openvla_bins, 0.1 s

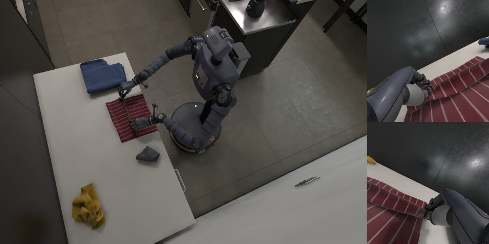R -454 -188 1612, -49 73 48, -68 2 -73, 0, tips 17 48 124, 22 56 127, 5 46 124, -12 47 122, -28 49 110. L -358 16 1532, -70 28 66, 68 -2 73, 0, tips 16 -53 119, 21 -62 127, 3 -55 123, -12 -52 121, -28 -54 110. Base. Camera 2252, 11 -41 -90

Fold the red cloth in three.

131 128 129 124 120 131 0 128 128 128 128 128 128 128 128 128 128 128 128 128 128 128 130 127 130 124 119 131 0 128 128 128 128 128 128 128 128 128 128 128 128 128 128 128 128 128 128
